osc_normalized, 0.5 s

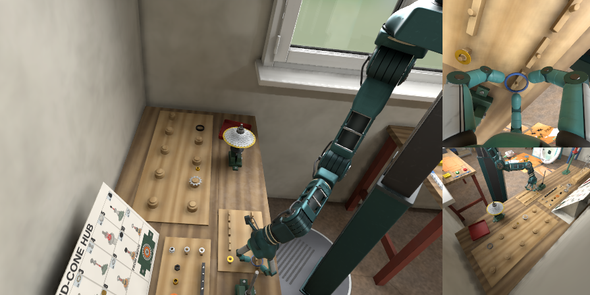R 102 442 17, 0 1 -100, -74 -67 0, 45, tips 0 -30 137, 27 15 136, -27 15 136. Base. Camera -44 929 914, 45 -61 -66, -74 -66 11

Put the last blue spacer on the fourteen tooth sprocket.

[0.000, 0.000, 0.000, 0.000, 0.000, 0.000, 0.71, 0.000, 0.015, -0.004, -0.027, -0.016, -0.019, 0.024, -0.008, -0.011, 0.000, 0.000, 0.000]
